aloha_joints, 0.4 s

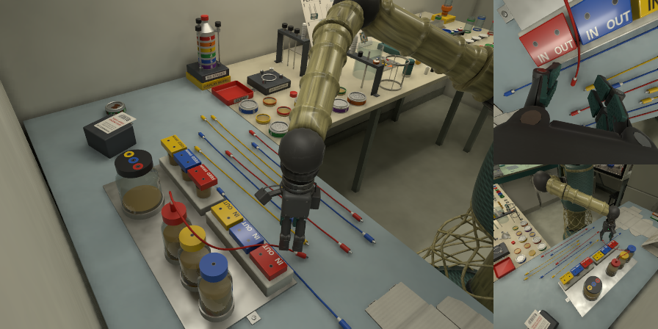R joints 117 15 62 91 117 71 78, 756 81 93, 0 0 -100, -22 -98 0, 60. Torso joints 522. Camera 929 621 737, -10 -77 -63, -99 12 1
[2.039, 0.255, 1.082, 1.588, 2.042, 1.241, 1.363, 0.54, 0.522]

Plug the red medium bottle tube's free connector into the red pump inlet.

[2.075, 0.249, 1.052, 1.662, 1.962, 1.180, 1.440, 0.18, 0.522]
